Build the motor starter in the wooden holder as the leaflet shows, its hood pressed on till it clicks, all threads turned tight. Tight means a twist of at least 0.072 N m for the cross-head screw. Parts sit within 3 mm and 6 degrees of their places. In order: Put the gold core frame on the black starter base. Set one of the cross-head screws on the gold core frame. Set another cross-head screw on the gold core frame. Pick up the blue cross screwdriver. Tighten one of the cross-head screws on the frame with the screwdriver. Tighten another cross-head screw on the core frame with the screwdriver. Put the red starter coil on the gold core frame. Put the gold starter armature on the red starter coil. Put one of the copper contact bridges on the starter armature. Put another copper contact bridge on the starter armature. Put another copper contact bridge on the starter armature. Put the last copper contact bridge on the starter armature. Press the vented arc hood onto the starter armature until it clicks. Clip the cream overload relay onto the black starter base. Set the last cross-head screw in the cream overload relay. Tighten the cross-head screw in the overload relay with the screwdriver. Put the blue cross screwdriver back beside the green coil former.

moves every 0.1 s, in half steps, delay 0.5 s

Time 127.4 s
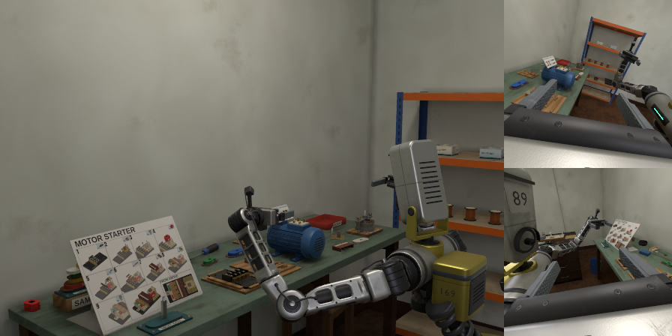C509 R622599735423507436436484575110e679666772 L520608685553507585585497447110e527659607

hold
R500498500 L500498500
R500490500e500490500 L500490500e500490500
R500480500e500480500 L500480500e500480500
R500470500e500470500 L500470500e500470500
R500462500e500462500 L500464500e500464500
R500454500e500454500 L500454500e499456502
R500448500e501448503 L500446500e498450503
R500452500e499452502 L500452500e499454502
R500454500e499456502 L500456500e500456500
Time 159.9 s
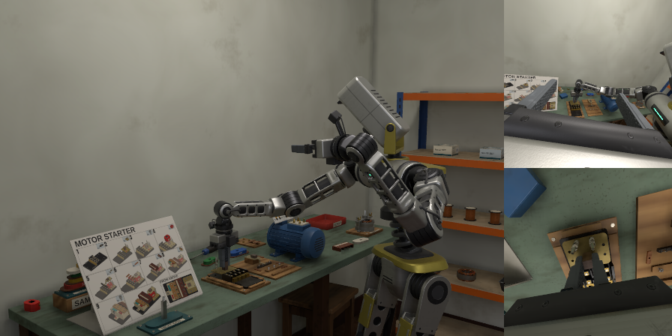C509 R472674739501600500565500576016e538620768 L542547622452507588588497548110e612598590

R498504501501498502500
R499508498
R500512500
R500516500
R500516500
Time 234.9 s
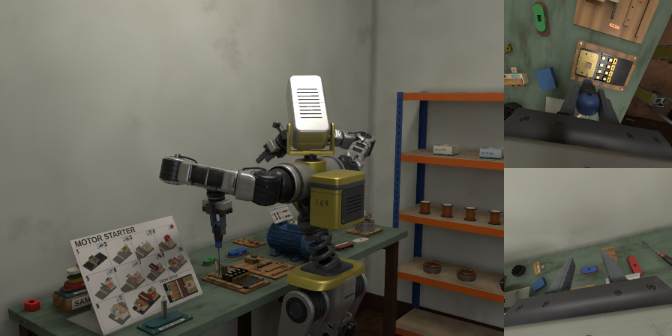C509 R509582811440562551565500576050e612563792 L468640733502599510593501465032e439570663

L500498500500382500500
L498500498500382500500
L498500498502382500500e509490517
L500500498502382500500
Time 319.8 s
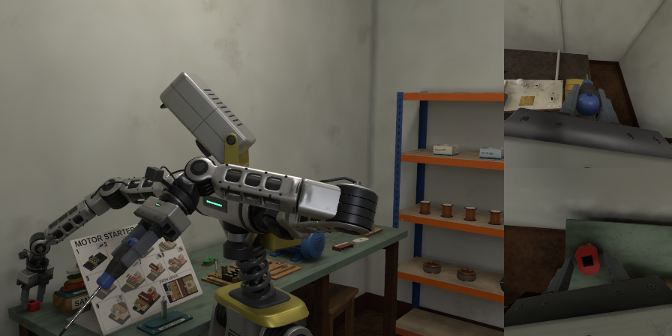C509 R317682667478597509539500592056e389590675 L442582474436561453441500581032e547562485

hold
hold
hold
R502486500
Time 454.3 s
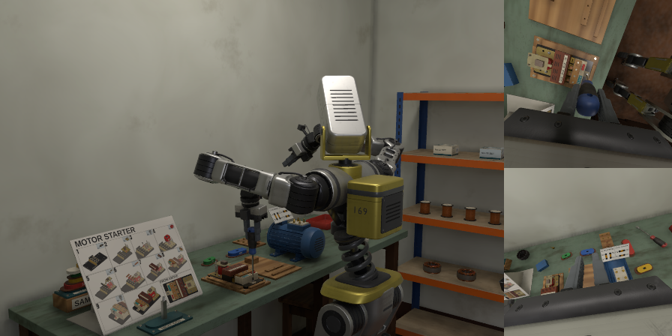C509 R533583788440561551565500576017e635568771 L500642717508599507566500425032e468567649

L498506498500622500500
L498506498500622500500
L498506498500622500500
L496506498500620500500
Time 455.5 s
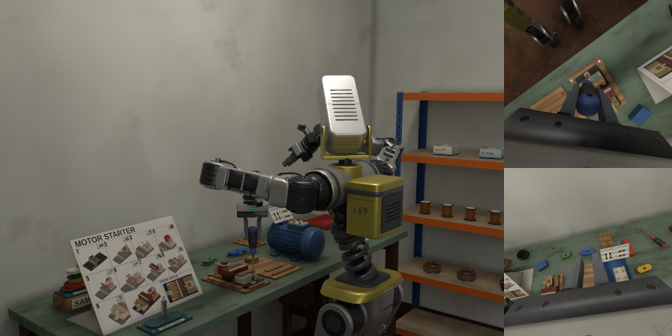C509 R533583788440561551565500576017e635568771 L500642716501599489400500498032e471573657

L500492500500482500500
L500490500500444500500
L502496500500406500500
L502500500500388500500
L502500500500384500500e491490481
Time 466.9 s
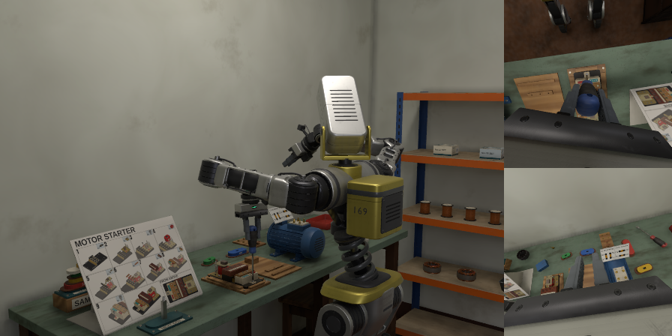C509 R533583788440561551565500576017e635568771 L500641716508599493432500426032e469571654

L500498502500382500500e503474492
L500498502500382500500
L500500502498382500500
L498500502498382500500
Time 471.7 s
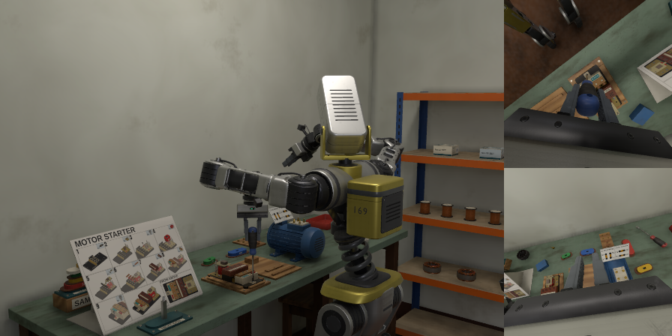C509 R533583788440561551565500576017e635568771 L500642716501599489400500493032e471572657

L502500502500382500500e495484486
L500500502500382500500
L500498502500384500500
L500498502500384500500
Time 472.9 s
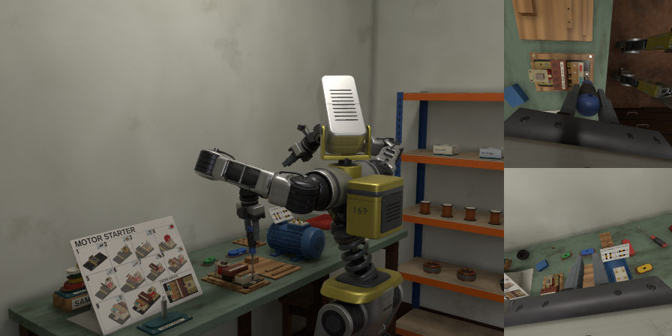C509 R533583788440561551565500576017e635568771 L500641717506599509583500444032e469562650

L498500498500382500500
L498498498500382500500e528472524
L498500498500382500500
L498500498500382500500
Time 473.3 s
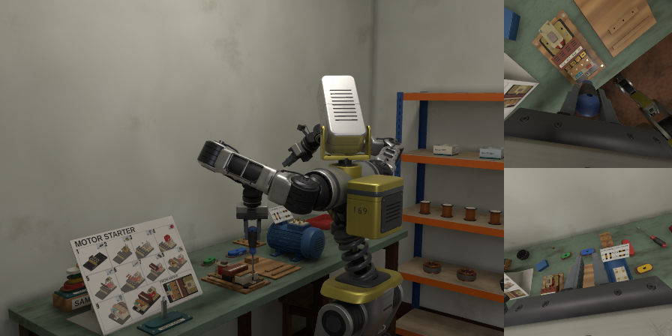C509 R533583788440561551565500576017e635568771 L500641717497599510597500526032e473555653

L500500498500390500500
L500506498498430500500
L500512500498480500500
L500512502500542500500
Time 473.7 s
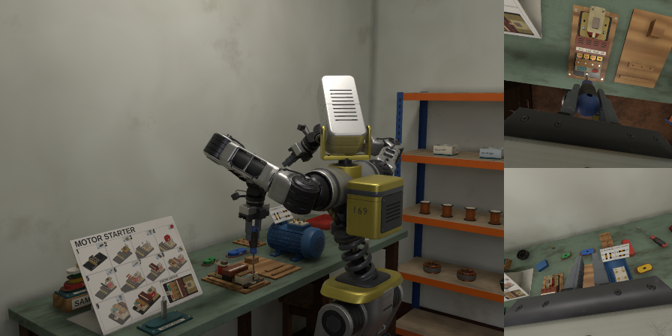C509 R533583788440561551565500576017e635568771 L499641717491599506553500585032e478550657

L502506502500588500500
L500506500500610500500
L500506500500616498500e476516476
L500506500500616498500
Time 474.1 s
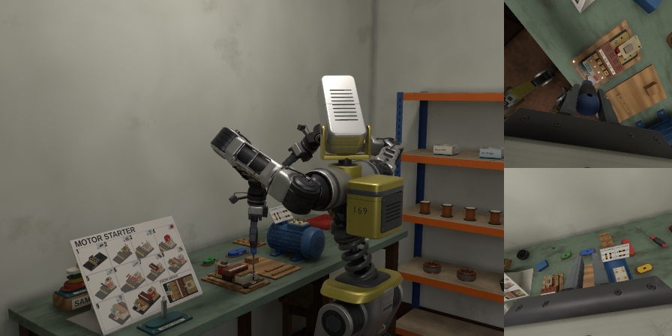C509 R533583788440561551565500576017e635568771 L499642716489599499493501600032e481549661

L502506500500616500500
L504506500500616500500
L502506500500616500500
L502506498500616500500
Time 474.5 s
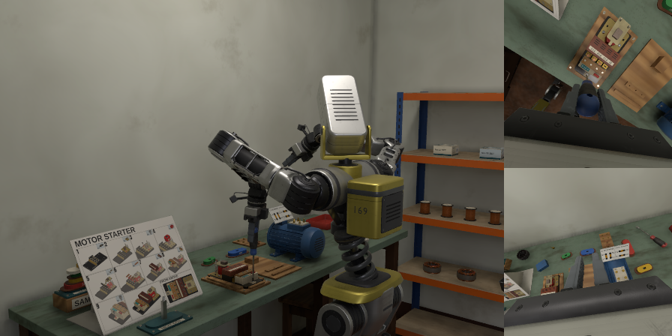C509 R533583788440561551565500576017e635568771 L499642717491599506560500580032e477552657

L502506498500616498500e483528487
L500506498500616500500
L500506498500616500500
L500506496500616500500
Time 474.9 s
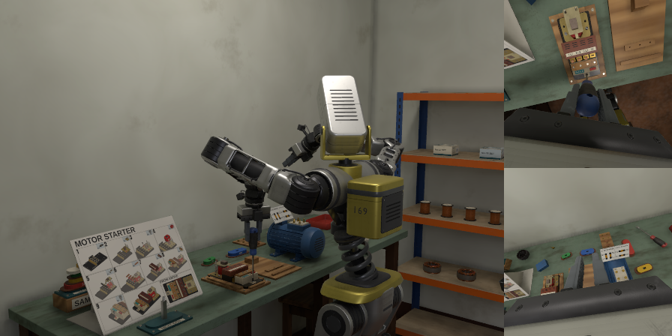C509 R533583788440561551565500576017e635568771 L500642717499599511600500510032e472557652

L500506496500616500500
L500506496500614500500
L500506496500614500500e503520514
L498506496500616500500
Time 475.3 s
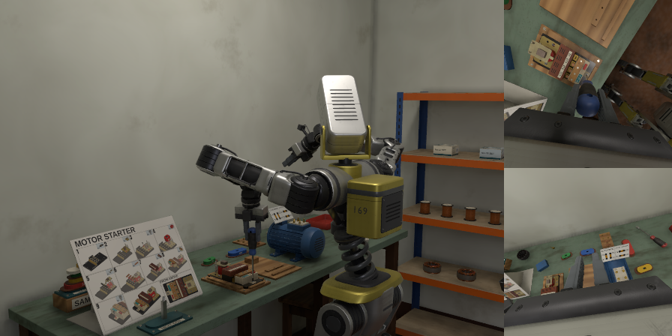C509 R533583788440561551565500576017e635568771 L500642717507599508574500433032e469563650

L498506498500616500500
L498506498500616500500
L498506498500618500500e509508519
L496506498500618500500
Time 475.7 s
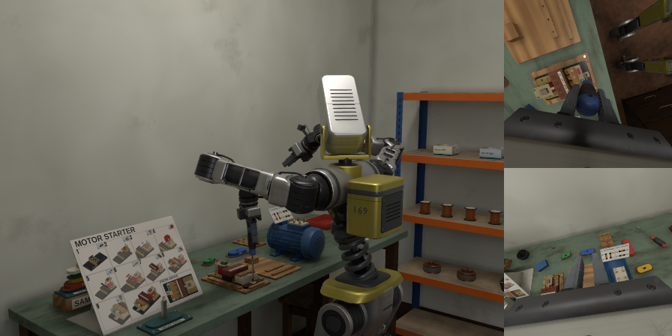C509 R533583788440561551565500576017e635568771 L500642716511599500501500400032e468568652

L496506498500610500500
L498506498500572500500
hold
L500506500500510500500
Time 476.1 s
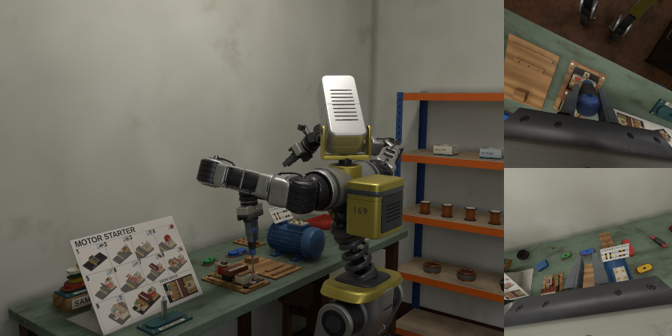C509 R533583788440561551565500576017e635568771 L500642716508599492427500431032e470571655

hold
L500506500500504500500
L500504500500494500500
L500500500500484500500
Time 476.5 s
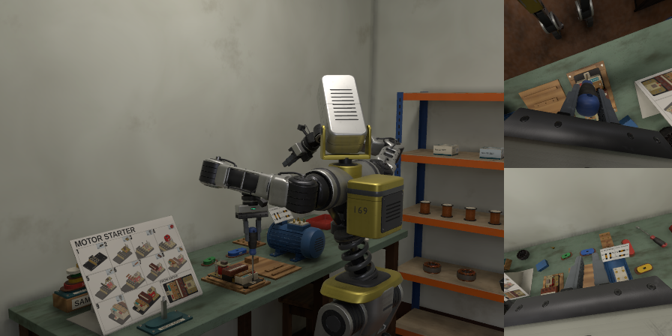C509 R533583788440561551565500576017e635568771 L500642716503599489403500474032e471572657

L498496500502486500500
L498490498
L500490500
hold
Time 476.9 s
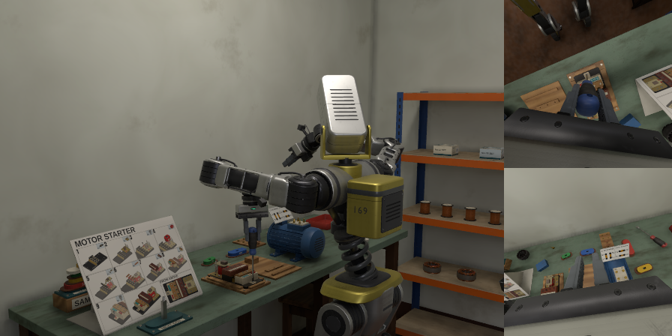C509 R533583788440561551565500576017e635568771 L500642716503599489403500474032e471572657

hold
hold
R487498487504484500500 L500486500
R474498472510468501503 L500472500
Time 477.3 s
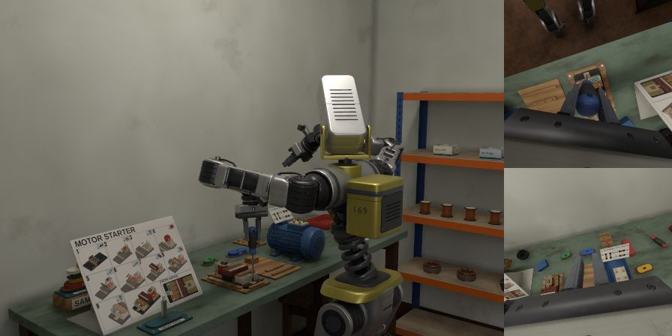C509 R533583788440561551565500576017e635568771 L500641716504599490406500467032e470571656

R463500459514452501500 L498458500
R456500450516442503506 L498452500502502502500
R454502446516438505500 L492450501509510509500
R454506444516438505507 L486458501517522513500
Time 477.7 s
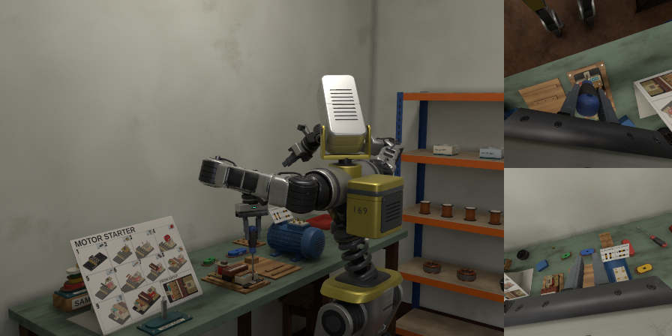C509 R533583788440561551564500577017e635568771 L500641716504599490405500467032e470570656

R454514444517438507500 L480466502527532518500e491468463
R454520442515438511507 L476472504532538521500
R458528443513438511500 L475476506534540521500
R458536443513438513505e469508512 L477478506537540519500
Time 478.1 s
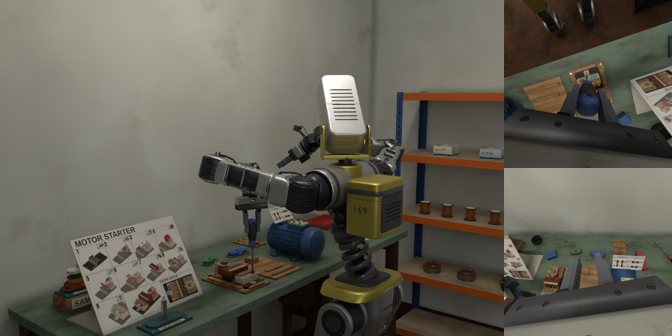C509 R524583779423556531532491594026e636570771 L499632716503600491405500469032e470565654

R458546443513438515500 L477480506539540517500
R462552443511438515505 L479482506541540515500
R465558441509436515500 L481484507541540513500
R465564441507436517500 L482486505541540511500
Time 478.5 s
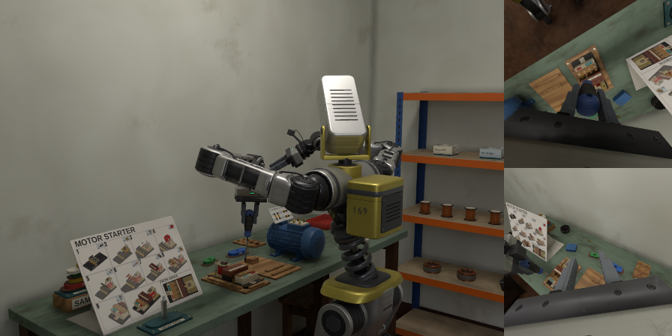C509 R515586767413549500489481598040e633572773 L495625717489599513401490491032e467560645

R465570441504436520500 L484486505541540509500
R468570445502440520500 L486488503540540507500
R477556458503454516500 L488492503536534505500e501516434
R486540471501468510500 L492496503530528502500e510466455
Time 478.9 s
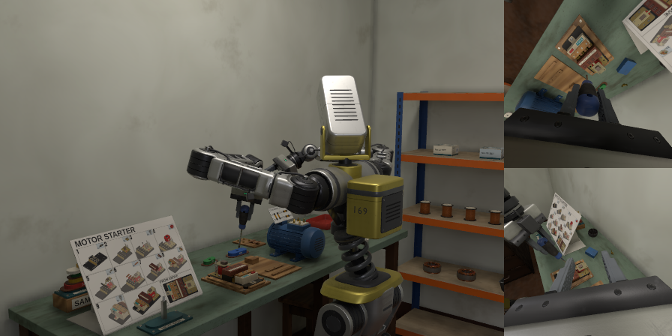C509 R506596755417543464450471582050e622578776 L490621718486588545404477516032e462563629

R490530479501476508500 L494494502526526500500e518432475
R493520485502484504500 L494494500518516499500e515446489
L498498500508506499500
R500502500500500500500 L502500500
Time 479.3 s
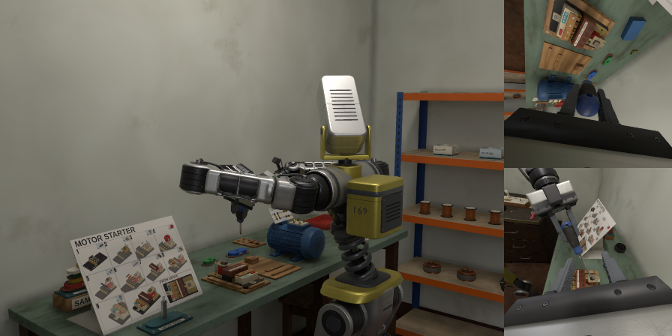C509 R498612742437534430423460550050e606592777 L487618719500568573414462535032e461570612

R502500502
hold
hold
R489506485
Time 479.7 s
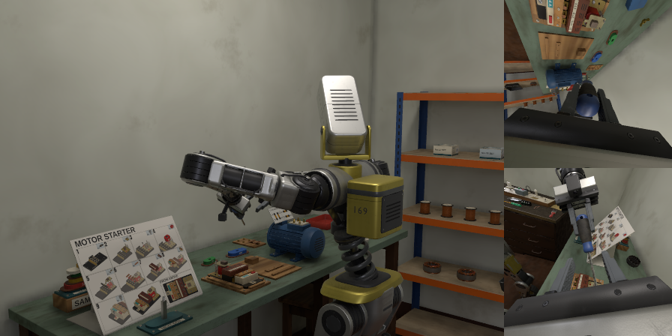C509 R497616739445532423419457540050e599595776 L486617719509558581419457540032e463561609

R478512470
R473514464500498498500
R474512468
R478512470
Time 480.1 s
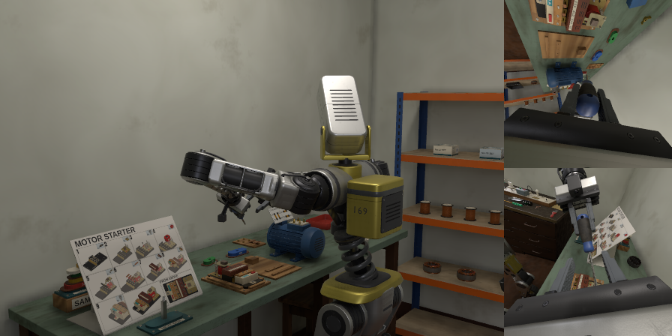C509 R497616739444532423419457540050e600596776 L486617719509558581419457540032e463560609

R480512470
R478512470e478502494
R480512472e478502494
R487508483e488500497
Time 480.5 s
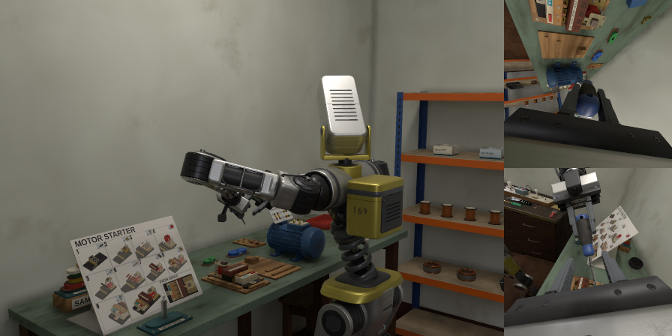C509 R492619733445532423419457540050e594597775 L486617719509558581419457540032e463560609

hold
hold
R500500500500500500460
R500500500500500500460
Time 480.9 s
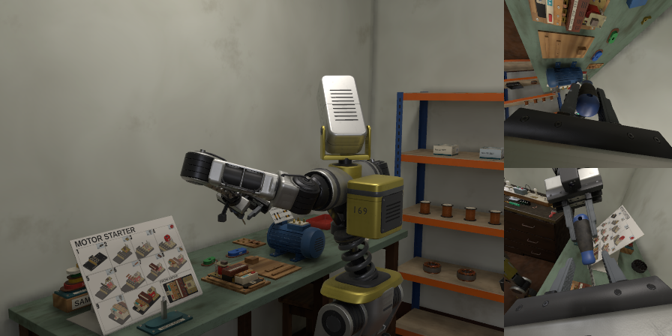C509 R488621727445532423419457540050e590598774 L486617719509558581419457540032e463560609

R500500500500500500460
R502500500500500500474
hold
R500500500
